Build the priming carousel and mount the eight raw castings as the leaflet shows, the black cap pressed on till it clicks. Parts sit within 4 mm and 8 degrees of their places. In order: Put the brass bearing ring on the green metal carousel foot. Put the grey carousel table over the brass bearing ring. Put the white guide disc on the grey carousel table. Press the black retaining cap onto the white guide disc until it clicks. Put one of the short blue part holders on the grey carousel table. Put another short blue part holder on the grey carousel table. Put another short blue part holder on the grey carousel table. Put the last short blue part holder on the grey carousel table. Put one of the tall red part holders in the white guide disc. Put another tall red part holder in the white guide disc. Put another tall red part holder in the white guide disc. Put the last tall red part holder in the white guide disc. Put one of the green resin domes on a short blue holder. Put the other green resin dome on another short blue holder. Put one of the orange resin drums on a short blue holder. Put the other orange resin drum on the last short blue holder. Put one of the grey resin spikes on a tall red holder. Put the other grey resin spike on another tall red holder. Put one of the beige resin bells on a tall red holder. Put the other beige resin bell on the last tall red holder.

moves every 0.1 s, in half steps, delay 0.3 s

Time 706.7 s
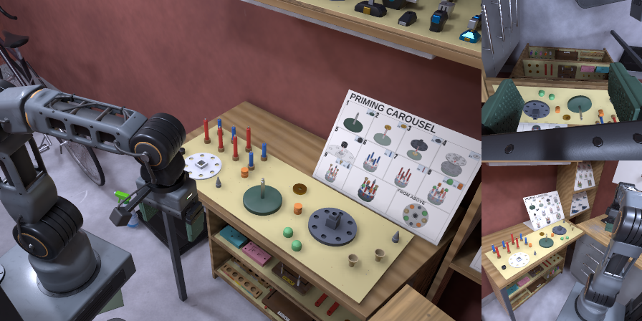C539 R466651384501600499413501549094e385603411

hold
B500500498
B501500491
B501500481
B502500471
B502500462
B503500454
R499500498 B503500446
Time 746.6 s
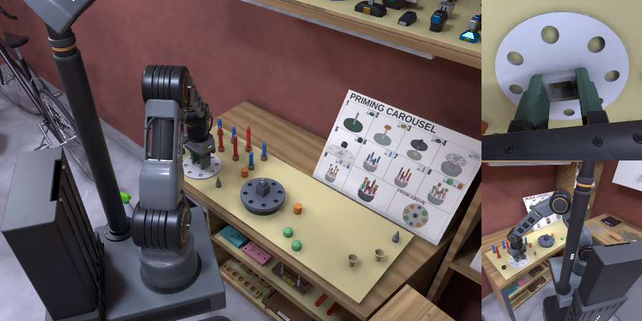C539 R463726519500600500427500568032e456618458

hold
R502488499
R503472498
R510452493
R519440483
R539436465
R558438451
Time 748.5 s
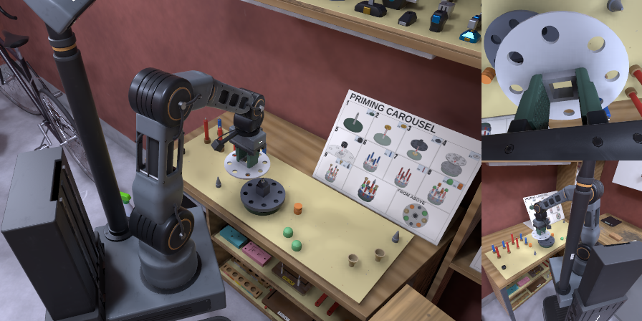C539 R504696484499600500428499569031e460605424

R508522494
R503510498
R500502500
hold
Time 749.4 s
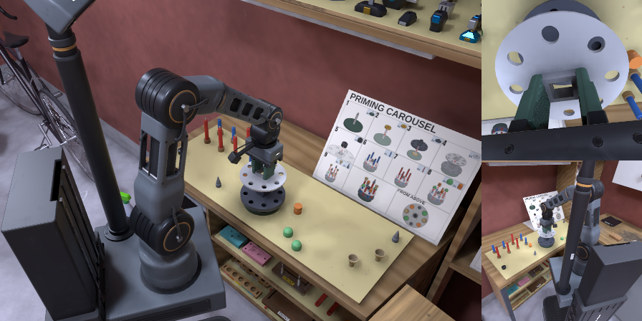C539 R513700476500600500428500569031e463605425

R501510502493500500500
R498510501493500500500
R500510500493500500500
R500510500494500499500
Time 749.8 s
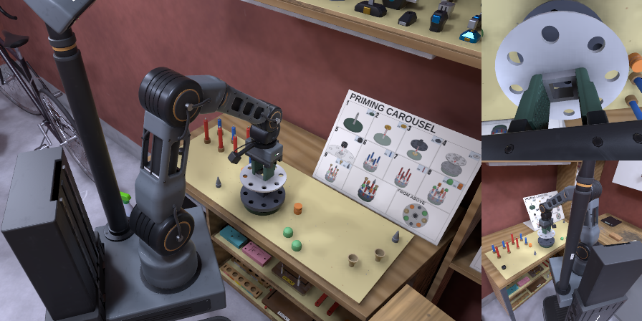C539 R513701477500600496428503569031e465606427

R500510500494500499500
R500510500
R500510500
R500508500
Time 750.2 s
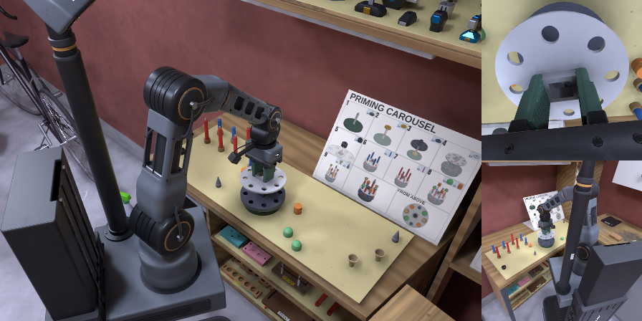C539 R513704477500600491428507569031e466606429

R499506498
hold
R498504497
R498504494
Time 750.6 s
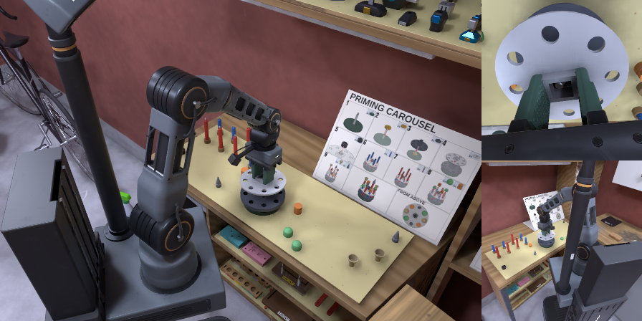C539 R513706477501599489428508569031e467607430

hold
R501504494
hold
R500500497
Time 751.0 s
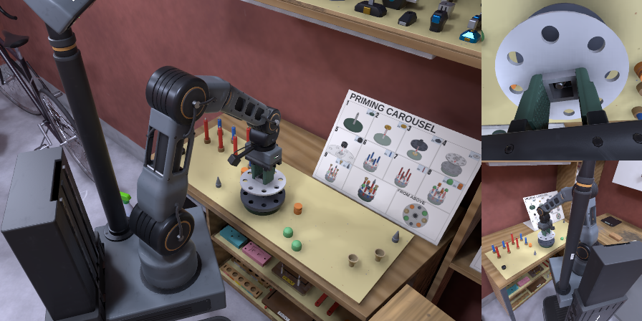C539 R513706477501599489428508569031e467607430

R502502499503500500500
R502506499510500500500
R502508499513500500500
R500508500512500499500
